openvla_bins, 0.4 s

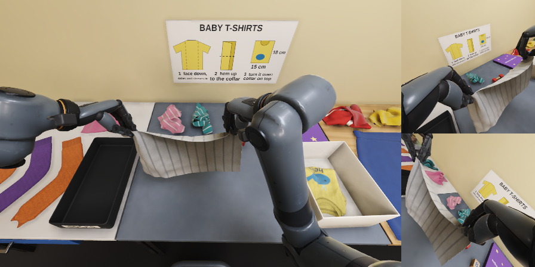R 89 -8 475, -4 58 82, -41 -75 51, 0, tips 16 45 121, 24 57 124, 6 57 123, -13 53 121. L -190 -7 471, 43 59 68, -24 80 -55, 0, tips 15 -41 123, 24 -49 124, 6 -48 124, -13 -48 121. Base. Head 0 49. Camera 659, 0 -66 -75

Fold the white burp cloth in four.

126 153 141 121 130 126 0 128 128 128 128 128 128 128 128 128 128 128 128 123 147 133 117 147 107 0 128 128 128 128 128 128 128 128 128 128 128 128 128 128 128 128 128
